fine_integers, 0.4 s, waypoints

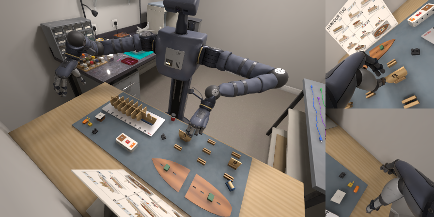R 618 -304 234, 0 0 -100, 100 0 0, 96, tips 15 -12 123, 21 106 124, 4 106 125, -13 107 122, -28 104 102. L 468 271 88, 12 -2 -99, -99 11 -12, 9, tips 15 -35 124, 23 -59 125, 6 -58 125, -10 -40 66, -21 -39 59. Base. Camera 963 327 671, -67 -30 -67, -45 89 6
61774,-30412,23423,-22205,-22215,3,9600,1495,-1207,12305,2111,10566,12423,395,10633,12532,-1254,10670,12162,-2815,10437,10222,46813,27096,8778,-20393,22843,-1401,859,1488,-3503,12415,2350,-5882,12540,600,-5842,12510,-1022,-4008,6601,-2113,-3929,5941,0,0,0

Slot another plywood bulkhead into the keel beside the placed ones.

61778,-30397,23435,-22207,-22218,1,9600,1492,-1200,12307,2112,10562,12425,393,10631,12533,-1256,10665,12164,-2816,10434,10224,46759,27025,6323,-20221,22879,-1382,1215,1488,-3303,12415,2350,-6082,12540,600,-6042,12510,-1031,-4007,6580,-2079,-3934,5946,0,0,-1
